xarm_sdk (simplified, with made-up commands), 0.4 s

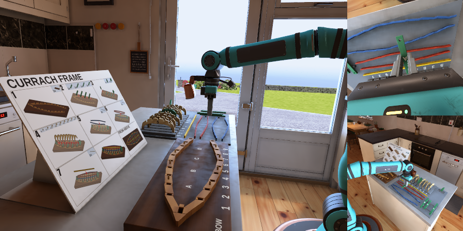R 571 -202 86, 0 0 -100, 4 100 0, 14. Camera 573 828 309, 15 -96 -23, -99 -16 3
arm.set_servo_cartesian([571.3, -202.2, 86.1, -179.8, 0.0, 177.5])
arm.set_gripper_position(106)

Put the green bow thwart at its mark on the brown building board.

arm.set_servo_cartesian([578.0, -88.0, 88.9, -180.3, 0.1, 177.4])
arm.set_gripper_position(1)
